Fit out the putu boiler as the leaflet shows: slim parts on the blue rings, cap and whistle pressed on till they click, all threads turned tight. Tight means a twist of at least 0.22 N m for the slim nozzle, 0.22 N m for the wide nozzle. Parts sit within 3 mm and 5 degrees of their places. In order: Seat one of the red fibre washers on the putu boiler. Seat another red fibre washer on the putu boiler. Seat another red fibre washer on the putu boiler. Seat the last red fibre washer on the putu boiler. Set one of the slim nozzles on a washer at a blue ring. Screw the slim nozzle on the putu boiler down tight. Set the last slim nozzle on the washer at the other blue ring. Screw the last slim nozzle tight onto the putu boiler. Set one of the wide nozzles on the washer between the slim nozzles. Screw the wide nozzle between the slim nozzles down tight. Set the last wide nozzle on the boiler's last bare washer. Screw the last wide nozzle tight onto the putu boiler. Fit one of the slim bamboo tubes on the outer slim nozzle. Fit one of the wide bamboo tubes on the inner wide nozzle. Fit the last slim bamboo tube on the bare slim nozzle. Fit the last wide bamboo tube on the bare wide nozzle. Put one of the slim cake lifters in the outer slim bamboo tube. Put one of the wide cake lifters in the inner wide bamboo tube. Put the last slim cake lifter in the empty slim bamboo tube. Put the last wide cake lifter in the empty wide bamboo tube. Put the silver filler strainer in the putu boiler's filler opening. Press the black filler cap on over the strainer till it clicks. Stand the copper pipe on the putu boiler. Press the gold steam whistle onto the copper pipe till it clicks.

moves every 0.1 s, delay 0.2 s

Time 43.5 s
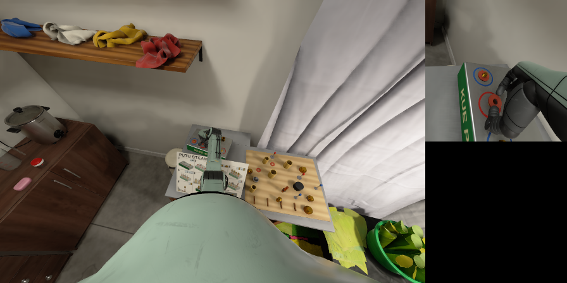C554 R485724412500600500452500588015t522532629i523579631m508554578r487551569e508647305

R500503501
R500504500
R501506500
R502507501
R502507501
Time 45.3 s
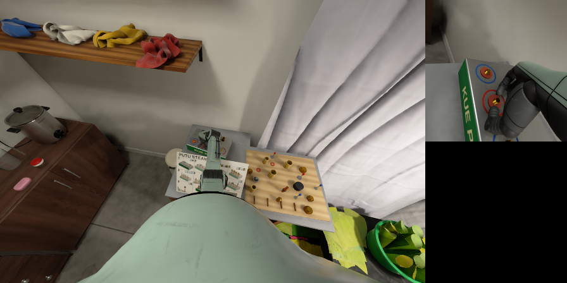C554 R485728412500600500454500589017t522530629i523580631m508554578r487551569e508646306

R510484497500501500500t500497499m500500507r500499506
R519483493500503500500m500500505r500499505
R530485489499505501500
R540487486499506501500
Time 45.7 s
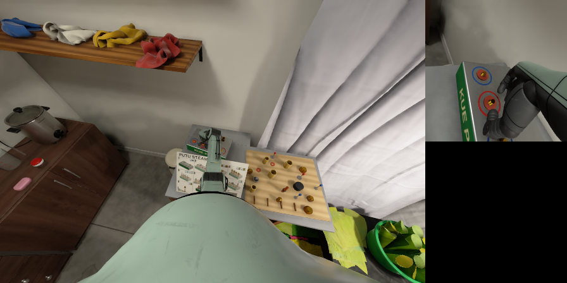C554 R487723412500600501455499589026t522524629i522587630m508552587r487549577e508648303

R547488484500507500500
R550489482499508500500
R551491480499508500500
R551494480499508500500
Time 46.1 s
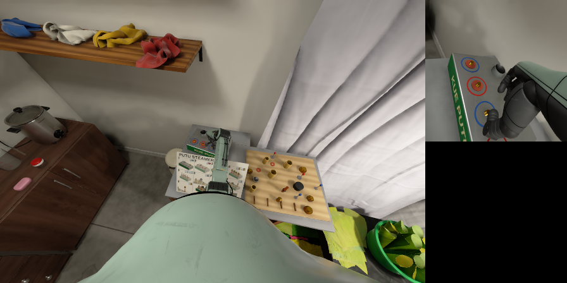C554 R505715405500600501465499594027t522525628i522588630m508553589r487548579e515655292

R552496480499508500500
R552496480499508499500
R551496480499508499500
R551496479499508500500
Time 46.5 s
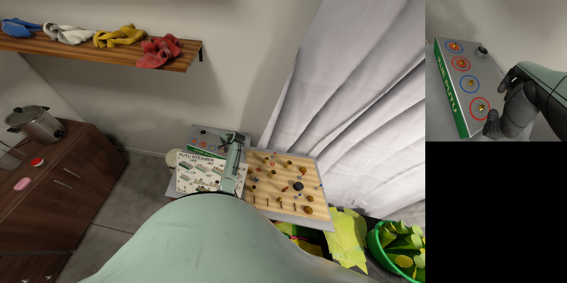C553 R525712397499600501476499597027t522525628i522588630m508553589r487548579e519657286

R551496479499508500500
R551497479499508500500
R551499479499508500500
R550501478499508499500
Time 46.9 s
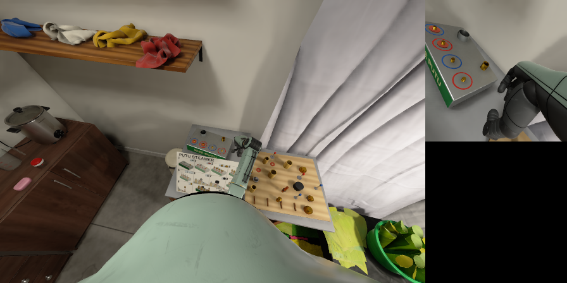C553 R550708386500600501490499599027t522525628i522588630m508553589r487548579e526659279

R549504478499508499500
R547510479500508500500
R539520483500506500500
R530530487499504499500
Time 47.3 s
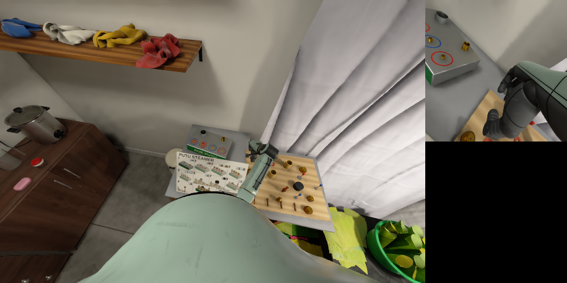C554 R571709376500600501502499600027t522525628i522588630m508553589r487548579e532658276

R523540492499503499500
R518547494500503499500
R514545495500502499500
R511538496500501499500
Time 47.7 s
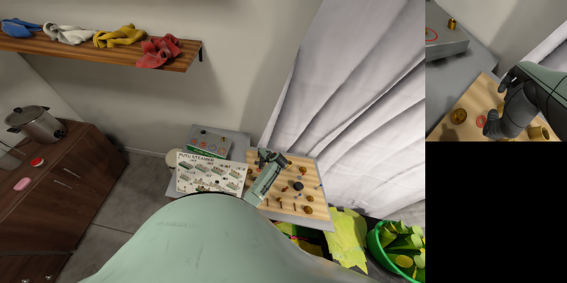C553 R583720371499600500508500600027t522525628i522588630m508553589r487548579e535658276

R509528498500501499500
R506519500
R504511501
hold
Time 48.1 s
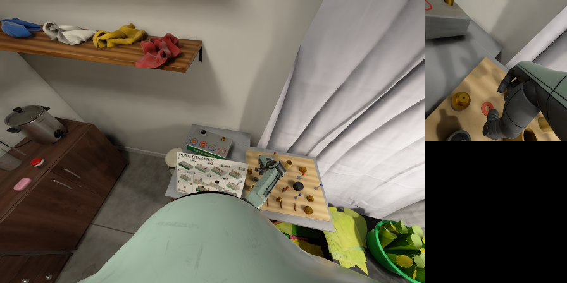C554 R588736368500600500511500599027t522525628i522588630m508553589r487548579e539655278

hold
hold
hold
R502510501
R502517500
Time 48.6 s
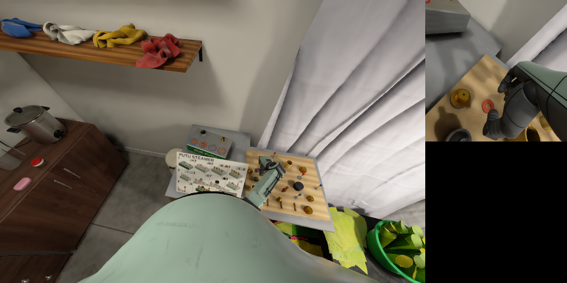C553 R588737368500600500511500599027t522525628i522588630m508553589r487548579e539655278

R503519501
R503519502
R502516502
R502512501
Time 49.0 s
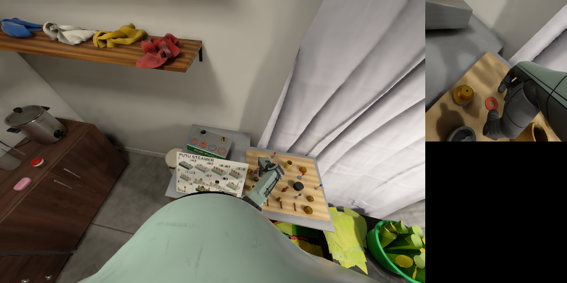C554 R588743368500600500511500599027t522525628i522588630m508553589r487548579e541654281

R503507502
hold
hold
Rt500503501i500497501
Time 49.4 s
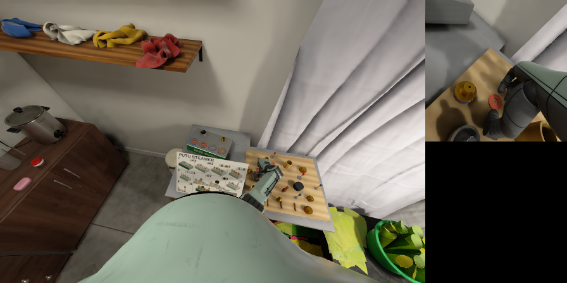C553 R588746368500600500511500599027t522525628i522588630m508553589r487548579e542653282

Rt500505500i500496501
Ri500496501
Rt500504500i501495501
Ri501495500
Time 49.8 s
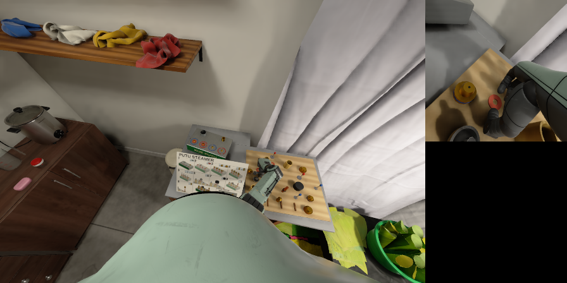C554 R588745368501600500511499599021t522529629i522585630m508553589r487548579e542653281

Rt500502500i501495500
Rt500502500i500495500
R502506501t500502500i500496501
Rt500503500i500496501
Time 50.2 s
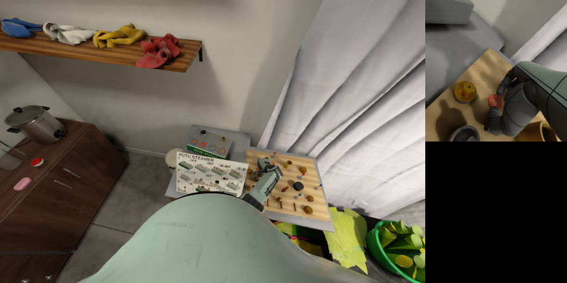C554 R588746368500600500511500599015t522531629i523579630m508553589r487548579e542653281

Rt500500499i500499500
Rt500502498i500497498m500500496r500500497
Rr500500496
R502504501t500504499i501496499
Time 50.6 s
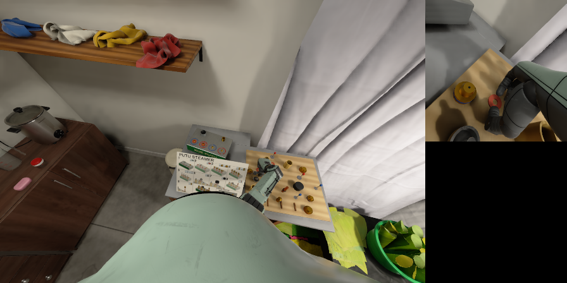C553 R588746368500600500511500599015t522531629i523578630m508553589r487548579e542653282

R502499501m500500496r500500497
R502493501r500500497
R501486502m500500496r500500497
R498479503500499501500m500500496r500501497
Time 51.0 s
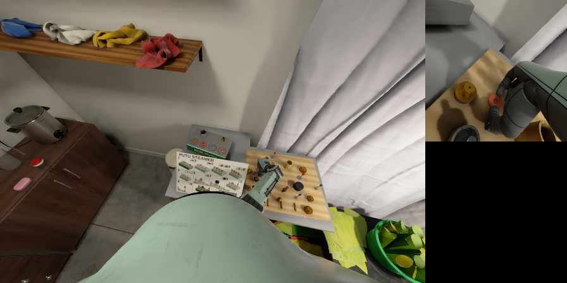C554 R588743368500600500511500599015t522532629i524579631m508553583r487549574e541654280

R496473504500498501500
R493467506500497500500i500495498m500500497r500501497
R490461507500496500500
R487458509500495501500
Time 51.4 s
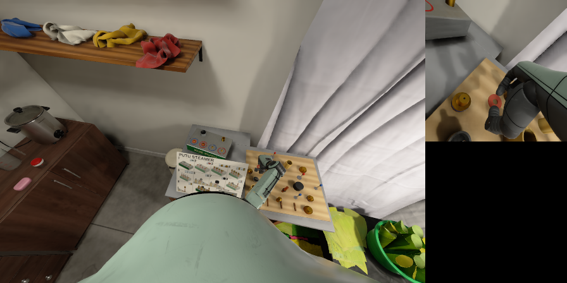C554 R586730369500600501509499600015t522532629i524579631m508553579r487550571e536657277

R484460510499495501500r500501499
R478466513499493501500
R470476517500490501500
R463487520500488501500
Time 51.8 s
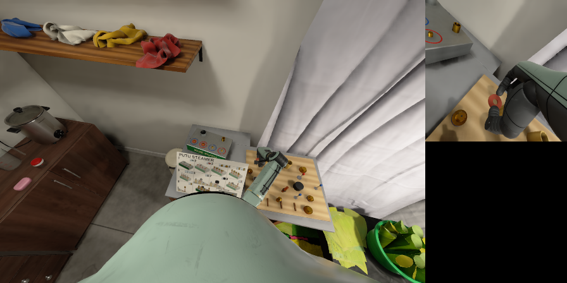C553 R577712373501600500500500600015t522532629i523579631m508553578r487550569e533658277

R457495522499487501500
R454500524500486501500
R454504524500485501500
R454508522500485501500
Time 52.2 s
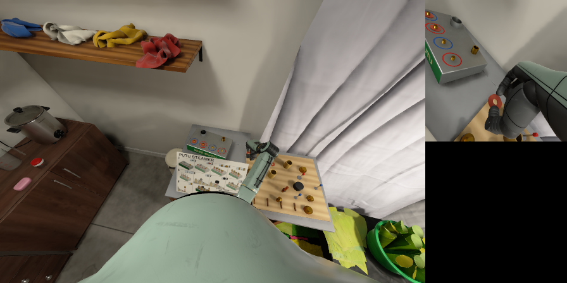C554 R558708382500600500481500598015t522532629i523579631m508553578r487551569e530657281

R453511522500486501500
R454513522500486501500
R454514522501486500500
R455516520501487500500
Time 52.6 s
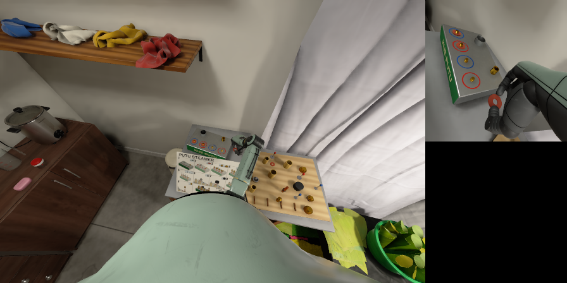C553 R537711392500600499459501591015t522532629i523579631m508553578r487551569e526655288

R456517519500487501500
R459518518500488501500
R464517517501489501500
R470514514501491501500
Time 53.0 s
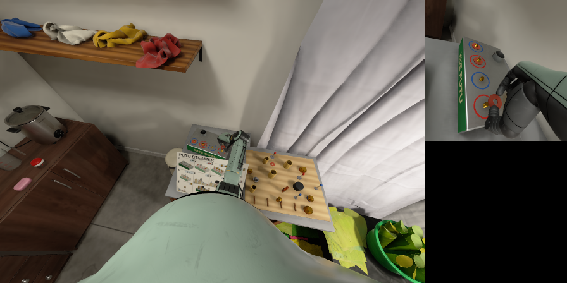C554 R517718400500600499442501582015t522532629i523579631m508553578r487551569e521651296

R476512511501493500500
R482510509501494500500
R487507507500496501500
R493505504500498501500
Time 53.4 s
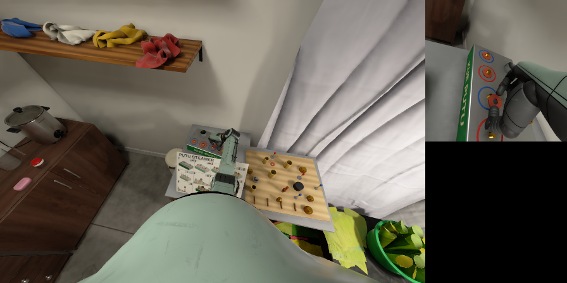C554 R505723404500600500432500574015t522532629i523579631m508553578r487551569e519647304

hold
hold
hold
R501504501
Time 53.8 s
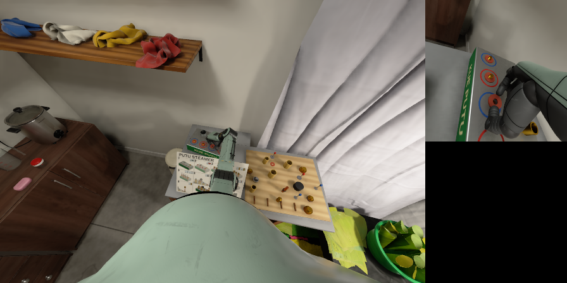C554 R502724405500600500431500573015t522532629i523579631m508553578r487551569e518646305

R500506502
R500507502
R501507501
R502508501
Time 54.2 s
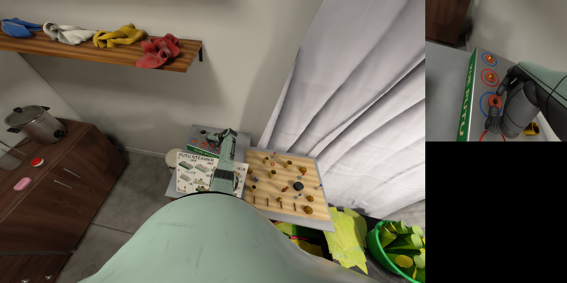C554 R502725405499600500431500573015t522532629i523579631m508553578r487551569e518645306

R502508501
R501507501
R501507501
hold
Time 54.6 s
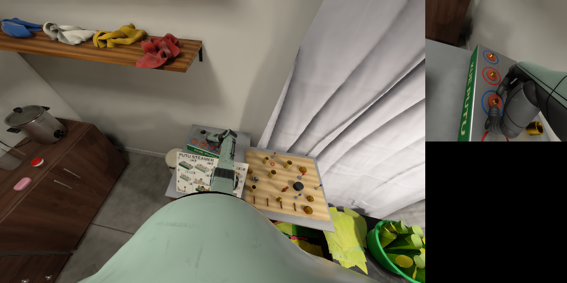C554 R502728405499600500431500573015t522532629i523579631m508553578r487551569e518644307

hold
hold
hold
Rt500502499i501496499
R501503502500501500500t500501500i500499500
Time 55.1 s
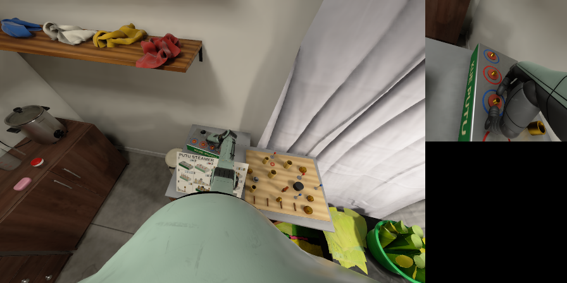C554 R502728405500600500431500573015t522532629i523579631m508553578r487551569e518644307

Rt500499500i500501500
R501502501500501500500
R502502501500501500500t500498500i500502500
R502501501500501500500t500497500i499504500m500499504r500499504
